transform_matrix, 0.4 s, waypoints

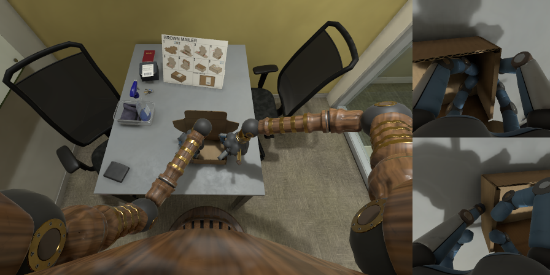R 514 -114 41, 1 25 -97, 73 66 18, 16, tips 0 -1 179, 34 0 132, 0 35 132, -34 0 133. L 525 126 30, 1 36 -93, -68 68 26, 22, tips 0 25 174, 17 -2 169, 4 -17 169, -19 7 173. Base. Head 1 62. Camera 99 -1 1005, 47 1 -89, 2 -100 0
right matrix: -0.679 0.734 0.012 0.514 0.713 0.655 0.249 -0.114 0.175 0.178 -0.969 0.041; gripper: 0.016; thumb: 0.000 -0.001 0.179; index: 0.034 0.000 0.132; middle: 0.000 0.035 0.132; ring: -0.034 0.000 0.133
left matrix: -0.731 -0.682 0.010 0.525 -0.633 0.684 0.364 0.126 -0.255 0.259 -0.931 0.030; gripper: 0.022; thumb: 0.000 0.025 0.174; index: 0.017 -0.002 0.169; middle: 0.004 -0.017 0.169; ring: -0.019 0.007 0.173
base: 0.000 0.000 0.000
head: 0.018 1.084

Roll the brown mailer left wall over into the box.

right matrix: -0.678 0.735 0.011 0.513 0.715 0.656 0.241 -0.115 0.170 0.171 -0.970 0.035; gripper: 0.015; index: 0.035 0.001 0.135; middle: -0.002 0.033 0.134
left matrix: -0.732 -0.681 0.007 0.525 -0.659 0.711 0.246 0.127 -0.173 0.176 -0.969 0.034; gripper: 0.021; thumb: 0.000 0.024 0.174; ring: -0.019 0.006 0.173
head: 0.019 1.084
